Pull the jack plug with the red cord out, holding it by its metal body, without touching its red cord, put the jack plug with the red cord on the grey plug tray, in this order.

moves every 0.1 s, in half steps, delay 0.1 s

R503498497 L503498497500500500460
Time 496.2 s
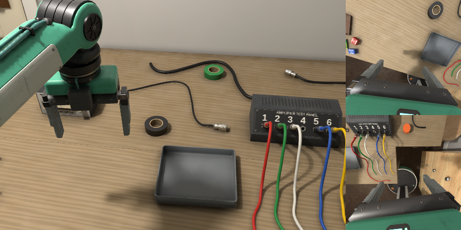C541 R610593359500600500600500504110e700551338 L466616370501600500600499503110e429573285

L511498503500500500460
L524498510497502500460
L548500522494502500460
L575502535490504501464
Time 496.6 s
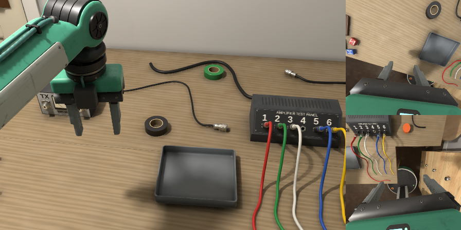C541 R610593359501600499600499504110e700551338 L469616372501600498600499503047e430573287

L594502542490506501500
L601502546490506501500e553494597
L602502547487506502500e562492597
L605502547487506502500e573496603
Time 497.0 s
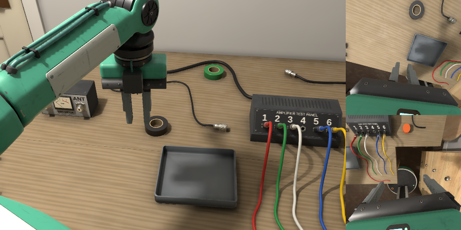C541 R610593359501600499600500504110e700551338 L488617381500600490600500499021e438573304

L605504547489506500500e577498596
L605504550489504500500
L602506547489504500500
L602502547489506500500
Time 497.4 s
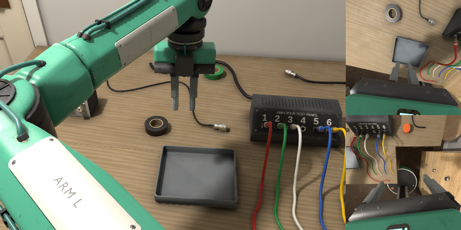C541 R610593359501600499600499504110e700551338 L510618392499598480600500495021e454572324

L602502547490506501500
L604502549490506501500e615492574
L604504549489506500500e624480565
L602504547489506500500e632480557
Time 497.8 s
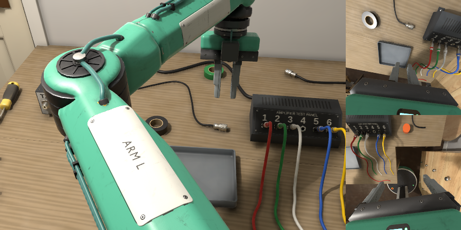C541 R610593359500600499600500504110e700551338 L532619402497596472600500491021e475572340

L597512544490506501500
L591520545490506501500
L567542532
L540566517497502500500
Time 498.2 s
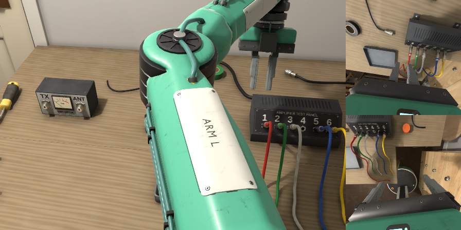C541 R611593359500600499600500504110e700551338 L553623411495593464599500486021e503571350

L511568506
L500554500
L497532497
hold
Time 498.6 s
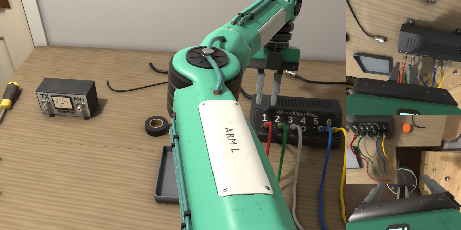C541 R611593359500600499600500504110e700551338 L556636413495593463599500486021e513578351

hold
hold
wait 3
L499498496
L497496494
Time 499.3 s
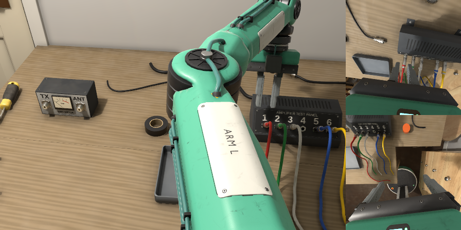C541 R611593359500600499600500504110e700551338 L556637413495593463599500486021e512579351

hold
L499498496
hold
L501502496
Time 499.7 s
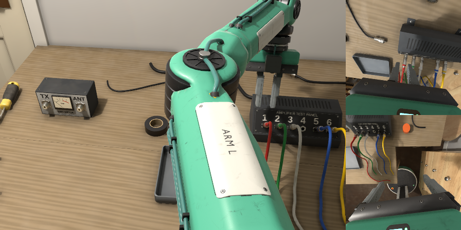C541 R611593359500600499600500504110e700551338 L556636413495593463599500486021e512579351

L503510491
L503522486
L501532482e494514500
L501534482e496514499
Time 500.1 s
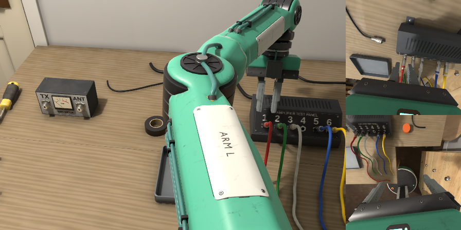C541 R611593359500600499600500504110e700551338 L556640411495593463599500486021e511580351

R499498499 L501530484e497516497
L500526486
L498528484
L497518489
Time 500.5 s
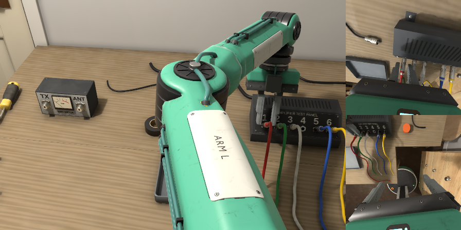C541 R611593359500600499600500504110e700550338 L557647408495593463599500486021e508583351

L499510493
hold
L500498497
hold
L499498496500500500478
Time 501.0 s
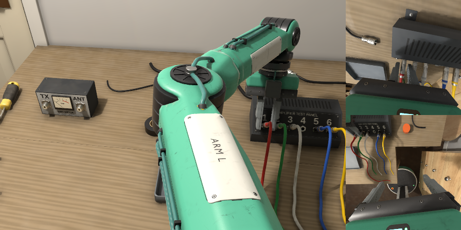C541 R611593359500600499600500504110e700550338 L556649407495593463599500486021e507585350

hold
L500498497
hold
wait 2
L499494493
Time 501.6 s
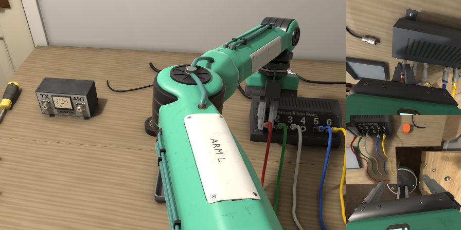C541 R611593359500600499600500504110e700550338 L556649407495593463599500486011e507585350

L498488487
L498482482
L497474475
L496470470
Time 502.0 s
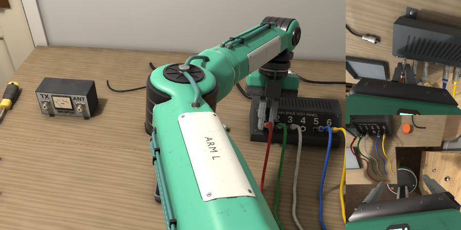C541 R611593360500600499600500504110e700550338 L556648406495593464599500486011e505584350

L497468469
L497472472
L497476477
L498472487
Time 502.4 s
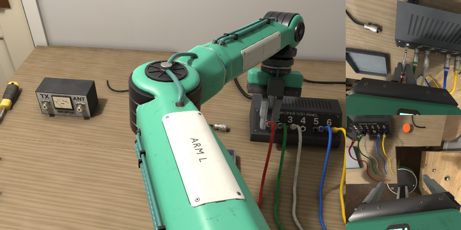C541 R611593359500600500600500504110e700550338 L555642400495593463599500486011e499582349

L499464496e501480501
L501456504e513476504
L501452510e517476506
L502458513
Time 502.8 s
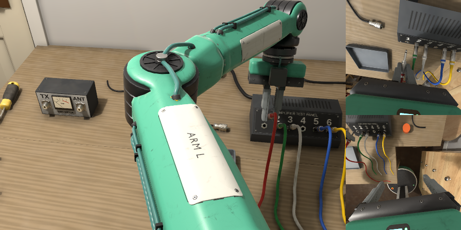C541 R611593359500600499600500504110e700551338 L556635401495593463599500486011e498578349

L499470510
L500482503
hold
L500498497
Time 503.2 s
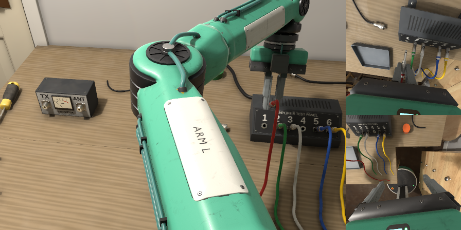C541 R611593359500600499600500504110e700551338 L556630403495593463599500486011e500575349

hold
L499498499500498500500
L494494494500494500500
L487488490503488500500
L476482485506480500500
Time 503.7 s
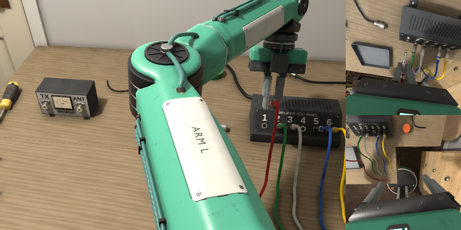C541 R611593359500600499600500504110e700551338 L555629402496593463599500489011e499575349

L466476478507472501500
L460470475507466501500
L457470475507462501500
L459472476508462500500e436484471
